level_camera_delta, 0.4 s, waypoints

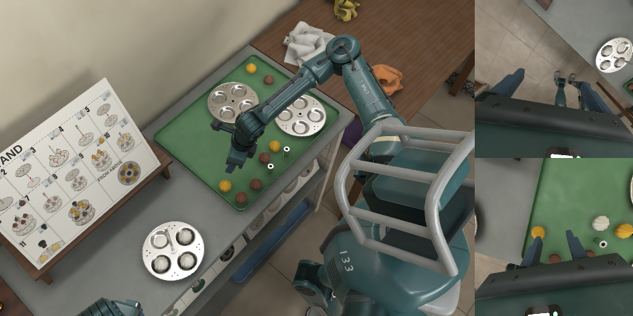R -24 1203 713, -25 97 6, 22 0 98, 47. L -225 989 164, 0 100 0, 28 0 96, 110. Base. Camera 1292, -1 86 52, 100 1 0

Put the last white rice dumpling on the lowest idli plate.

R537508604500473499503 L500500500500500500500
